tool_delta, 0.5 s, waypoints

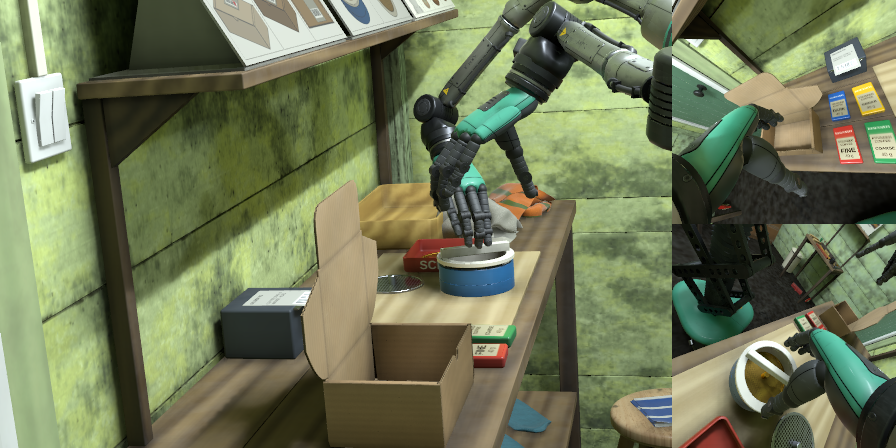R 190 433 1810, 0 100 -3, 23 -3 -97, 96, tips 15 -10 124, 21 104 125, 4 104 125, -12 105 121, -28 103 103. L 166 285 1394, 0 100 0, 99 0 14, 96, tips 15 12 123, 21 -106 124, 4 -106 125, -13 -107 122, -28 -104 102. Camera 532, -2 21 98, 100 8 0

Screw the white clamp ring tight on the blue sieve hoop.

R501505519500500499500t500500500i500499500m501499500r500500500l500500500 L500500499
